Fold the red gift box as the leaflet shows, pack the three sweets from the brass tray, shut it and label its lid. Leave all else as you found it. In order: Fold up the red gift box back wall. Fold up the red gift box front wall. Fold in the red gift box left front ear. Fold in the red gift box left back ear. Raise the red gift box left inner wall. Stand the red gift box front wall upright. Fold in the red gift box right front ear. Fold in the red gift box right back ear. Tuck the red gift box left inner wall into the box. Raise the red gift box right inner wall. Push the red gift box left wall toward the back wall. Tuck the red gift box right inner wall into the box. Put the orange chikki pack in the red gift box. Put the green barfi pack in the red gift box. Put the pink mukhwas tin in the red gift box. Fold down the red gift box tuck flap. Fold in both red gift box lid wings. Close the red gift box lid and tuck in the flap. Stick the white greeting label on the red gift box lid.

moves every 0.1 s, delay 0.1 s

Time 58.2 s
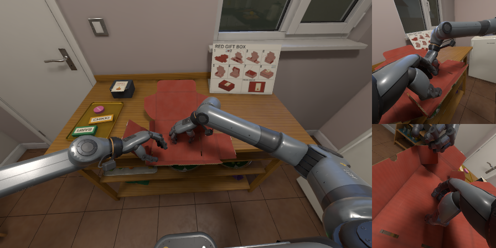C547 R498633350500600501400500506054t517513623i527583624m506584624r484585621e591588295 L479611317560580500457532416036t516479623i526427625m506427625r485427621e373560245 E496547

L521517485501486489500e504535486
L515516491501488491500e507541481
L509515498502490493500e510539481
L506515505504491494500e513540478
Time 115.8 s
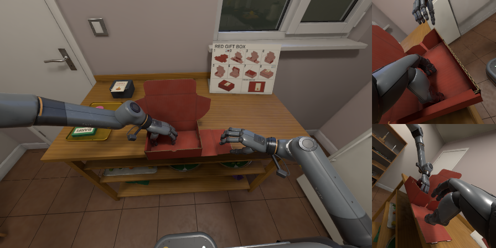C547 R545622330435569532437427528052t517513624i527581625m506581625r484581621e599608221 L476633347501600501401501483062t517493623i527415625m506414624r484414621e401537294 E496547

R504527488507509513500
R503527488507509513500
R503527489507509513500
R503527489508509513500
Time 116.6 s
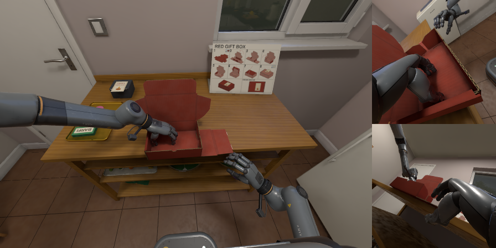C547 R548645320427529563479404519052t517513624i527581625m506581625r484581621e572619213 L477633347500600501401501483061t517493623i527415625m506414624r484414621e401537294 E496547

R495523520503500504500
R494507522
R496501514
hold
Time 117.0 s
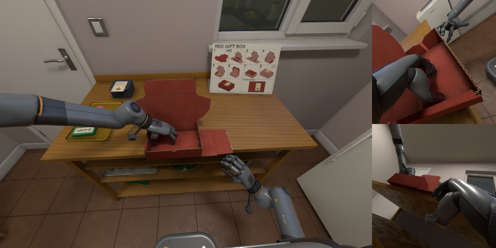C547 R546652328426521564484402514052t517513624i527581625m506581625r484581621e571622223 L476633347500600501401501483061t517493624i527415625m506415624r484414621e401536294 E496547

R500501502
hold
R499500502
R499495503501500500500
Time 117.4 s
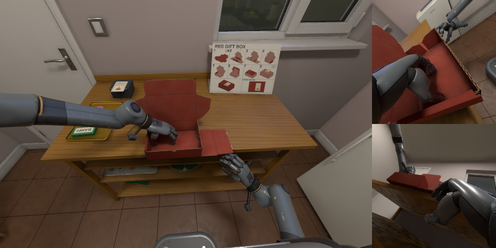C547 R546652328426522564483402515052t517513624i527581625m506581625r484581621e571622223 L476633347500600501401500483061t517493624i527415625m506414624r484414621e401537294 E496547

R499489504501500501500
R500484505500500500500
R501482506498500499500
R502484506496498496500r500502500
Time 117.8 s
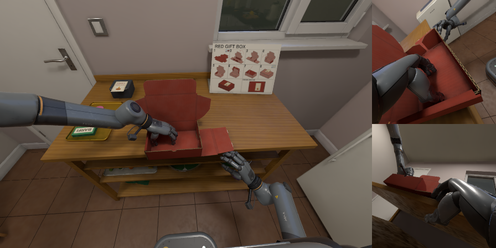C547 R546645329426522564483403515051t517513624i527581625m506581625r485578621e571621221 L476633347500600501401500483061t517493624i527415625m506414624r484414621e401537294 E496547

R502486507495497494500
R501487509495496493500r499506500e520493498
R501489507494495493500r500501500
R500487507494494493500
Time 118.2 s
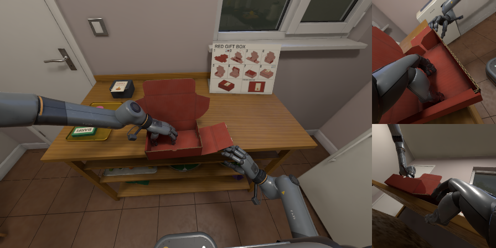C547 R547640331425534557473406521051t517513624i527581625m506580625r484582621e579618219 L476633347500600501401501483062t517493624i527414625m506414624r484414621e401537294 E496547

R498485508494493492500m500502500
R498485508494492491500m500503500 Lt501497500i500501500
R498485509494492491500 Lt501496500
R497485510494492491500 Lt501495500i500502500m500501500
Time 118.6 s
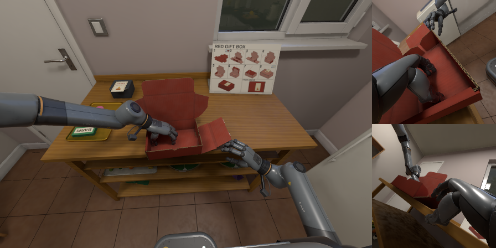C547 R547633333425548545458412524052t517513624i527581625m506580624r484581621e590614223 L476633347501600501401501483063t516494623i527414624m506414624r484414621e401537294 E496547

R496486510495492491500m500503500 Lt501496500
R495488510496491492500
R494488512497490492500 Li500501500
R493489512497490492500e519489527 Lt500497501m500500501
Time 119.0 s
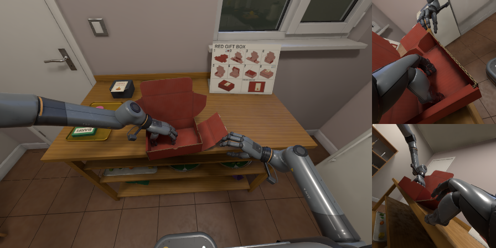C547 R545628336427560531444420523052t517513624i527581625m506581624r484581621e599610231 L476633347501600501401501483063t516494623i527414624m506415624r484414621e401537294 E496547

R493490512497490492500e518488528 Lm500499501
R492489513496490492500
R491489514497490493500m500501501
R487490517498490493500
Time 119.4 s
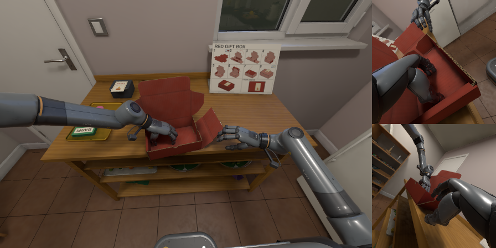C547 R542622340430569518433428516052t517513624i527581625m506581624r484581621e605605244 L476633347500600501401501483064t516496623i527414624m506415624r484414621e401537294 E496547

R483491520498489494500 Lt501493500i500502500m500500501
R479492523498489495500 Lt501490500i500503500
R476493525499489495500 L498515498t501489500i500504500m500501500
R475493522499489495500 Lt501491500i500502500
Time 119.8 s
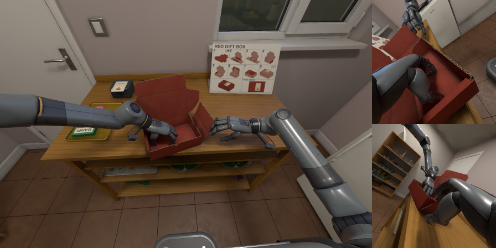C547 R534618348434575505425434505052t517513624i527581625m506581625r484581621e603602263 L476633347501600501401501483061t516494623i527416624m506415624r484414621e401537294 E496547

R475493518500490494500 Lt501494500
R474493513500492493500 Lt501496501i500499501m500499501
R473493509500494493500 Lt500497501
R472496505500496493500 Lt500498501
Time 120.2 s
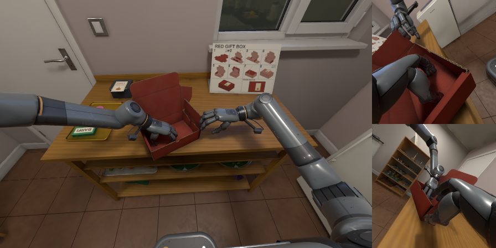C547 R524615353442581497419442495052t517513624i527581625m506581625r484580621e599599276 L476633347501600501402501483061t517493623i527416625m506415624r484414621e401537294 E496547

R473501503500499494500m500502500r500502500 Li500499500
R476507501500500496500r500505501
R479513499m500506500 Lt500494500m500498500
R485513499m500508500r499508502 Lt501491500i500497500
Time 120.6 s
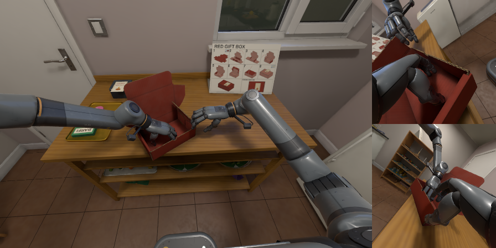C547 R515616354447585498416447494050t517513624i527581625m506578625r485576619e596599280 L476633347501600501402501483064t516499623i527419624m506417624r484414621e400537294 E496547

R491510501m500507500r499509502
Rr499509502
Rr499508502 Lt500492501
R497503502m500506500r499508502 Lt500493501i500497501
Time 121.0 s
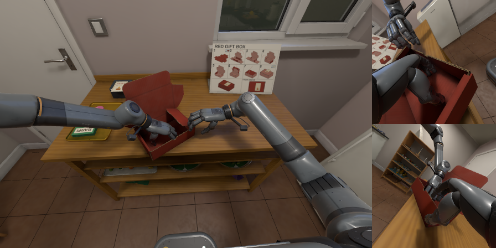C547 R514617353447585497416447494051t517513624i527581625m506580624r484583621e595600280 L476633347501600501402501483064t517498623i527419624m506416624r484414621e400537294 E496547

hold
R499503503e502497502 Li500496501
R503502507m500507501r500502500
R508500512r500501500 Lt500491500i500497500
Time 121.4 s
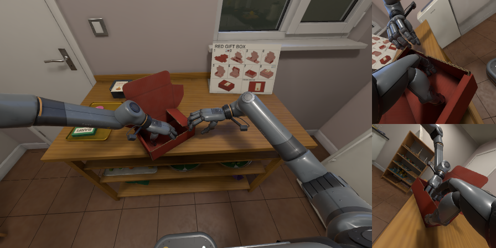C547 R515617354447585497416447494052t517513624i527581625m506582624r484587622e596598281 L476633347501600501402501483064t516498623i527418625m506415624r484414621e400537294 E496547

R512500515r500498500 Lt500490500
R514501516m500503501r500497500 Lt501486500i500502500m500501500
R516502517m500501501r500496499
R518502518r500496499 Lt501488500i500501500
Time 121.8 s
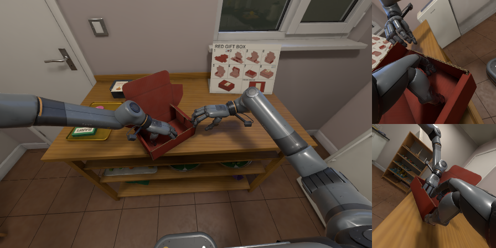C547 R521616359447585496416447493054t517513624i527581625m506585625r484584621e595596283 L476633347501600501402501483065t516498623i527416624m506415624r484414621e400537294 E496547

R519503519m500500501 Lt501489501
R521504519499501500500m500499501 L499514498t501490501m500501501
R524502517499502501500m500498500 L499510499499497500500t501491501i500500501m500500501
R528500512500503503500m500497499 L498506499499493500500
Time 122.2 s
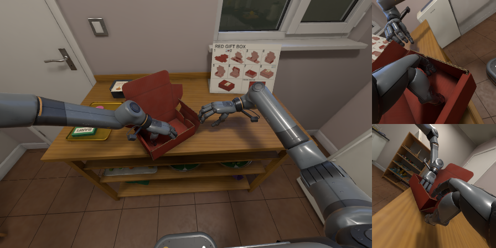C547 R530616365446584496416446495053t517513624i527581625m506584626r484581621e595594286 L476633346501600501402501481064t515496623i527417624m506415624r484414621e401536294 E496547

R537500503500506507500m500498499 L498500500499491500500t502491500
R543499496500508510500m500498499 L497494501500490500500t502487500i500506500m500505500r501508500
R538499493500507509500e515502480 L496484502500487500500t502477497i499513499m500509499
R527499493500505507500 L494474502500485500500t503466492i498520497m500513498r501507500
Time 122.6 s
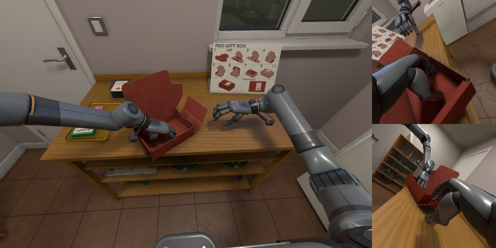C547 R546615364436577502423436502052t517513624i527581625m506582625r484581621e600595278 L475630346501600500406501465043t517481623i526422625m506419624r484420621e399531290 E496547

R514499496 L490469502500484501500t500503500i500501500m500501500r500502500
L486468502500484501500t499509503i500500501m500503501r500505500
L478472497500486500500t498512504i500498501m500503501r500505500
L470479489500489500500r500505500
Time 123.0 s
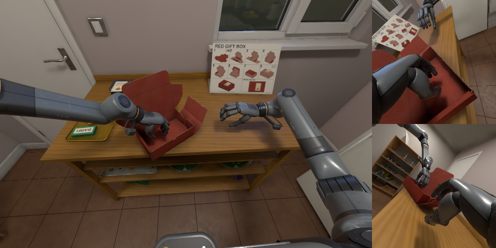C547 R550615363433575504426433504052t517513624i527581625m506581625r484581621e602595276 L468617346500600500417500444034t517478624i526428625m506425625r485425621e398517283 E496547

L465491482500494500500t500499500m500505500r500504500
R499500499500500501500 L467504481t501486496i499508498m500503499e475510472
L479515489t500499500i500501500m500502500e481520486
L492513497
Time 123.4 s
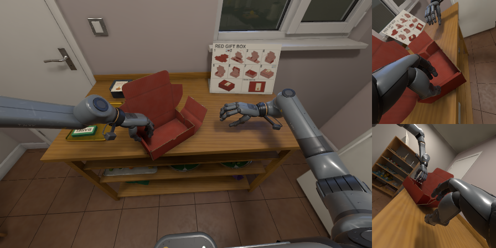C547 R550615363433574504426433504052t517513624i527581625m506581625r484581621e602596277 L456616340500600501420501440021t517470622i525434624m506430624r485429621e389519272 E496547

hold
L502501501t500503500
Li500499500
hold
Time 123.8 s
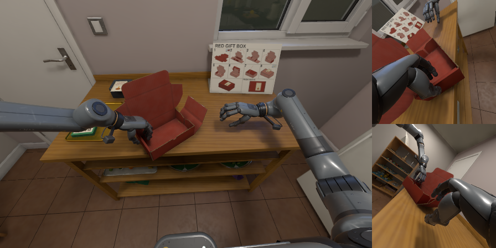C547 R549615363433574503426433504052t517513624i527581625m506581625r484581621e601595276 L456618340500600500420500440029t517476623i526430625m506430624r485429621e388520272 E496547

hold
hold
hold
R501499498 L501505498
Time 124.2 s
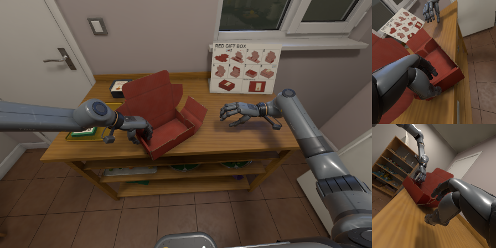C547 R550615363433574503426433504052t517513624i527581625m506581625r484581621e602595276 L456618340500600500420500440029t517476623i526430625m506430624r485429621e388520272 E496547

R501498497 L501512496
R500499498500500499500 L501518497e498513506
L500519500e499514507
L500513500e499510504
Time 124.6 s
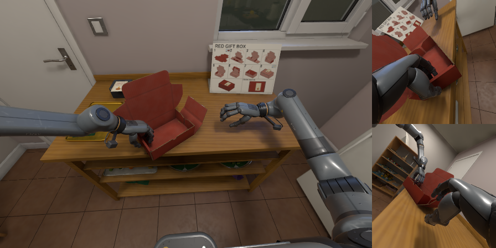C547 R550615362433575503426433504052t517513624i527581625m506581625r484581621e602595276 L456625339500600500420500440029t517476623i526430625m506430624r485429621e388524275 E496547

Le499504501
L500500500
hold
hold
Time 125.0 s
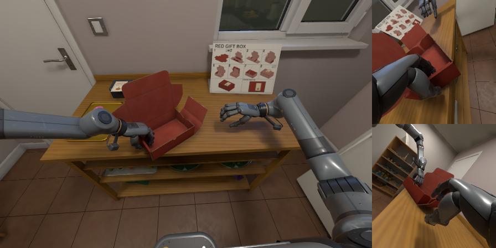C547 R550615362433575503426433504052t517513624i527581625m506581625r484581621e602595276 L456626339500600500420500440029t517476623i526430625m506430624r485429621e388525275 E496547

R500500500
R500499499 L500499499
R501499497 L501498498
L501498498
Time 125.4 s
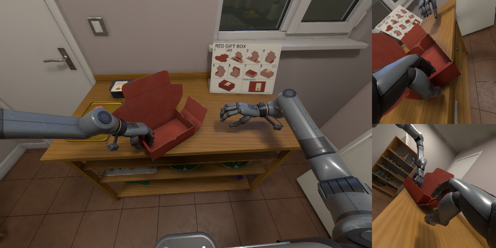C547 R550615362433575503426433504052t517513624i527581625m506581625r484581621e603596275 L456626339500600500420500440029t517476623i526430625m506430624r485429621e388525274 E496547

hold
R500499500
hold
R500500500 Lt500498500i500502500m500502500r500503500
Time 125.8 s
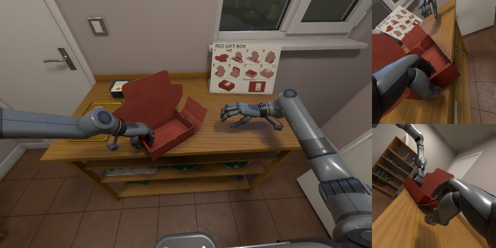C547 R550614362433574503426433504052t517513624i527581625m506581625r484581621e603596275 L456625339500600500420500440029t517476623i526430625m506430624r485429621e388525274 E496547

Lt500496500i500504500m500505500r500505500
Lt500496500i500504500r500505500
Lt500496500i500505500m500505500r500506500
Lt500497500i500505500m500505500r500506500
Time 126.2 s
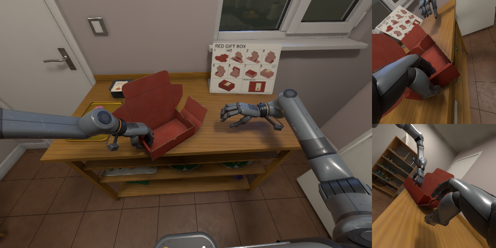C547 R550614362433575503426433504052t517513624i527581625m506581625r484581621e603596275 L456625339500600500420500440021t517472623i525434625m506435624r486435621e388525274 E496547

Lt500497500i500505500m500505500r501506500
Lt500497500i500505500m500505500r501506500
Lt500496500i500505500m500505500r501506500
Lt500496500i500505500m500505500r501506500
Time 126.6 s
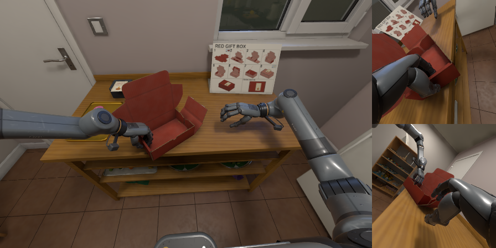C547 R550614362433574503426433504052t517513624i527581625m506581625r484581621e603596275 L456625339500600500420500440011t517468623i525441625m506442625r487443621e388525274 E496547

Lt500496500i500505500m500505500r501506499
Lt500501500i500505500m500505500r500501499
Lt500499500m500501500r500502499
Lt502484495i499507497m500503498r500502499
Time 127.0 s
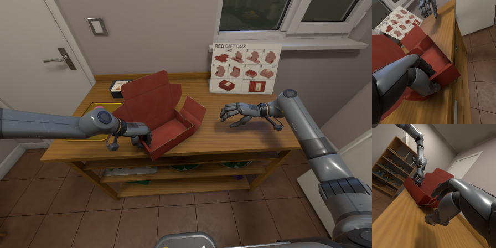C547 R550614362433574503426433504052t517513624i527581625m506581625r484581621e603596275 L456625339500600500420500440007t517469624i524445625m506446625r487446621e388525274 E496547

Lt504469487i499514493m500507496r500504499
Lt505460480i498520489m500510494r500505498
L499500504500503500500t505463481r500506497
L498499508500506500500t505463481i498521489m500511494
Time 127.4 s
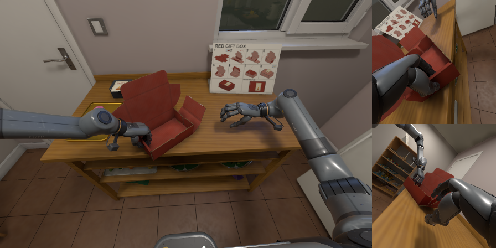C547 R550614362433574503426433504052t517513624i527581625m506581625r484581621e603596275 L456626339500600500419500442003t517465623i524445624m506446624r487447621e387526275 E496547

L498499510500508500500
L498500511500509500500
L498500511500510500500
L498499511500510500500
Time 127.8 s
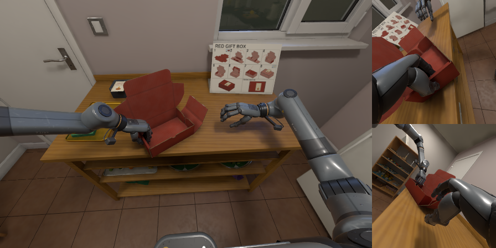C547 R550614362433575503426433504052t517513624i527581625m506581625r484581621e603596275 L455625344500600500412500453003t517465623i524445624m506446624r487447620e387530277 E496547

L498500511500510500500
L497500511500509500500
L497500511500509500500
L498499511500509500500
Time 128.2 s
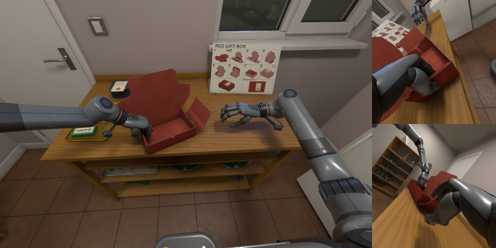C547 R550614362433575503426433504052t517513624i527581625m506581625r484581621e603596275 L454625349500600500406500466003t517465623i524445624m506446624r487447620e389534280 E496547

L498500511500510500500
L498500511500510500500
L498500511500509500500
L497500511500509501500
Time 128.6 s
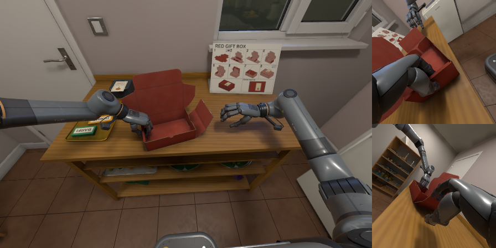C547 R550614362433575503426433504052t517513624i527581625m506581625r484581621e603596275 L453625354500600500402500481003t517465623i524445624m506446624r487447620e392537285 E496547

L497500511500509500500
L498499511501509500500
L498500510501509500500
L498500508500507500500
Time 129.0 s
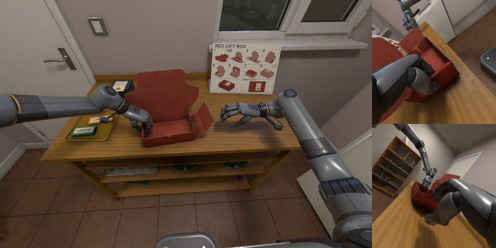C547 R550614362433575503426433504052t517513624i527581625m506581625r484581621e603596275 L452625359500600500400500494003t517465623i524445624m506446624r487447620e396540289 E496547

L499500505500504501500
hold
hold
L500499499500500500500
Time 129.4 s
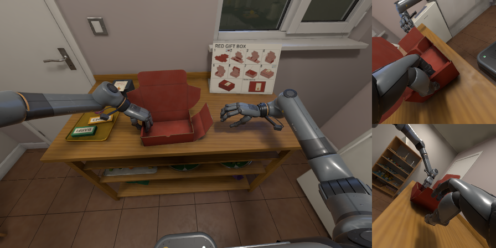C547 R550614362433575503426433504052t517513624i527581625m506581625r484581621e603596275 L452625360500600500400500498003t517465623i524445624m506446624r487447620e397541290 E496547

Lt504472488i499517492m500508496r500503499
Lt501490497i500506498m500503499r500501500
Lt500501500i500499500m500499500r500499500
L500500500t500501500i500499500m500499500r500499500
Lt500501500i500498500m500498500r500498500
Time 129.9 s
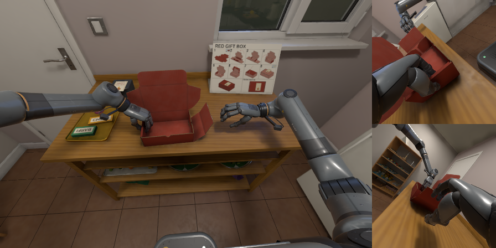C547 R550614362433574503426433504052t517513624i527581625m506581625r484581621e603596275 L452625360500600500400500498007t517468623i524443625m506444625r487446621e397541290 E496547

Lt500501500i500498500m500498500r500497500
Lt500504500i501494500m500492500r499493500
Lt500510500i501490500m500489500r499491500
Lt500507500r499490500
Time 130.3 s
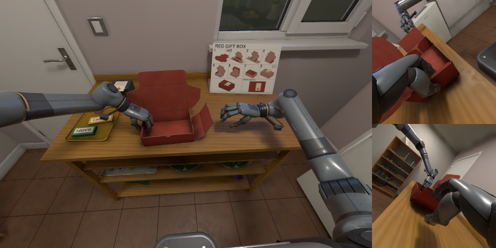C547 R550614362433574503426433504052t517513624i527581625m506581625r484581621e603596275 L452625360500600500400500498018t517472623i525437625m506437625r486439621e397541290 E496547

Lt500503500r499492500
hold
hold
L500498500t500501500i500498500m500498500r500498500
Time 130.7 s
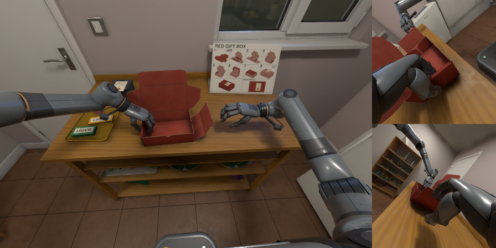C547 R550614362433574503426433504052t517513624i527581625m506581625r484581621e603596275 L452625360500600500400500498026t517475623i525432625m506432625r485432621e397541290 E496547

L500487500t500506500i501493500m500493500r499493500
L502476500500499500500t500502500i500498500m500498500r500498500
L513473503500494500500t500506500i501495500m500494500r499494500
R500500500 L524478507500489499500t500510500i501491500m500490500r499491500
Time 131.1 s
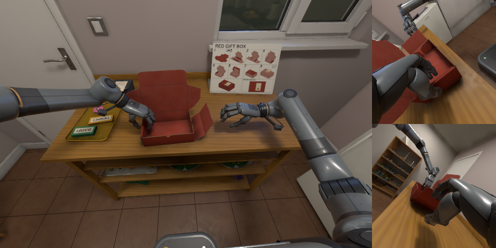C547 R550614362433575503426433504052t517513624i527581625m506581625r484581621e603596275 L454617361500600500400500494034t517479623i526428625m506428625r485427621e397536289 E496547

R497501504500499500500 L534488510500485499500t500514500i501487500m500486500r499487500
R494502507500498500500 L537502512500484500500
R492502509500498500500 L526523509500488500500
R491502509500498500500 L512540506500494499500
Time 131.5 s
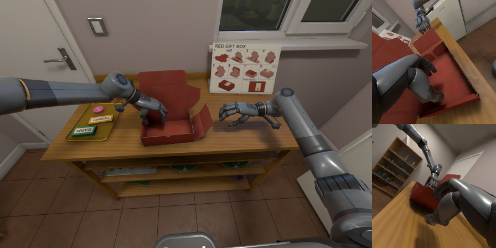C547 R548615364433574502426433502052t517513624i527581625m506581625r484581621e600595279 L468618365500600500404500474061t517492624i527415625m506414625r484415621e401535293 E496547

R491502509500497500500 L503539503i500499500
R491502508500497500500 L499529501
R492502508500498500500 L499520500
R494502508500498500500 L501517499
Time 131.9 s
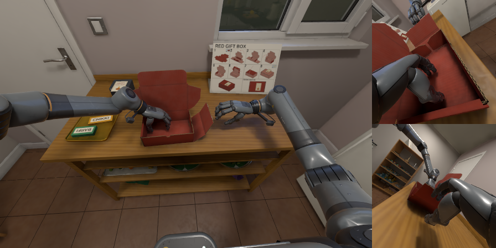C547 R544616368433574499426433499052t517513624i527581625m506581625r484581621e596594284 L469632366501600500404501472062t517493623i527414625m506414625r484414621e403544296 E496547

R493502508500498500500 L501515500
R493502508500498500500 L499516499
R495502506 L498517499t500497501
L497517499
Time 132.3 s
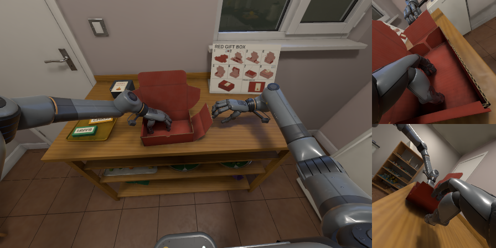C547 R541617371433574497426433497052t517513624i527581625m506581625r484581621e592593290 L469633367501600501404501472064t517495623i527415625m506415624r484414621e404546298 E496547

Lt500496501
L497517499499500500500t500495501m500497501
Lt500495500
Lt500497500m500498501
Lt500494500i500503500m500500501
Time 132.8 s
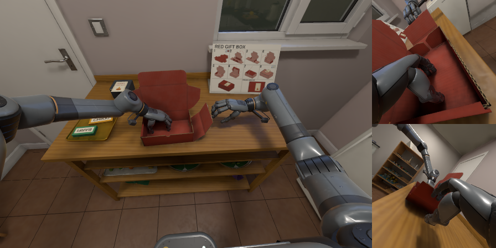C547 R541616371433574498426433497052t517513624i527581625m506581625r484581621e592593290 L469633367501600500404501471063t517495624i527414625m506415624r484414621e404546298 E496547

Lt500489500i500506500m500502500
R500503504 Lt500488500
R499503506 Lt500490500i500504500m500501500
R499503506 Lt500492500
Lt500493500i500503500
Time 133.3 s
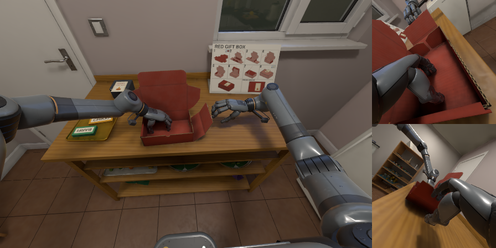C547 R541617372433574497426433497052t517513624i527581625m506581625r484581621e591592291 L469633367501600500404501471063t517495623i527415625m506416624r484414621e404546298 E496547

L497517499t500494500i500502500m500500501
Lt500495500
Lt500496500i500501500m500499500
R493501502 Lm500499501
R484500501 Lt500496501
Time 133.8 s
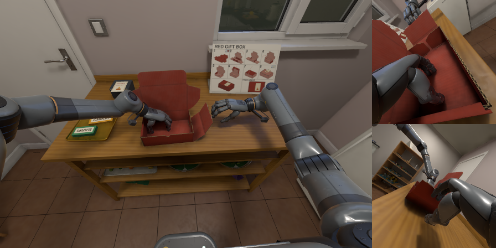C547 R541617372433574498426433497052t517513624i527581625m506581625r484581621e591593291 L469633367501600500404501471064t517496623i527415624m506416624r484414621e404546298 E496547

R476495500500500498500 Li500500501
R471488501500499497500 Lm500498501
R468486501500498495500
R467487502500498494500e498496506 Lt500495500m500499500
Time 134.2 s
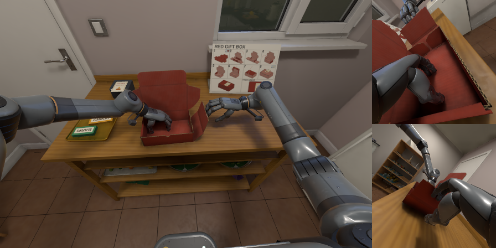C547 R531613371436576497424436496052t517513624i527581625m506581624r484581621e590594291 L469633367501600500404501471063t517496623i527415625m506416624r484414621e404546298 E496547

R467491502500499493500e497495507 Lt500493500i500502500
R467495502500499493500e494496508 Lt500491500i500503500
R468499502500499493500e491496509 Lt500492501
R470504503500499494500 Lt500493501i500502500
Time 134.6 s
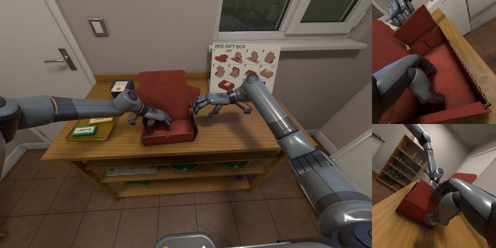C547 R516609371444583496417444494052t517513624i527581625m506581624r484581621e587591295 L469633367501600500404501471063t517495623i527415625m506415624r484414621e404546298 E496547

R474510505500499495500 Lt500494501
R478516507500499497500
R484519508500498500500 Lt500491500i500504500m500501500
R488521509500498503500 Lt500488500i500505500
